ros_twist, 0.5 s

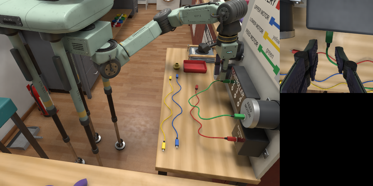R 748 37 170, 12 4 -99, 28 -96 0, 30. Base. Camera 658 -647 598, -29 70 -65, 94 35 -4

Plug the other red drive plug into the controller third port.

twist: {linear: {x: -0.085, y: 0.034, z: 0.026}, angular: {x: 0.00, y: -0.01, z: 0.67}}
gripper: {position: 0.030}
cmd_vel: {linear: {x: 0.000, y: 0.000}, angular: {z: 0.000}}
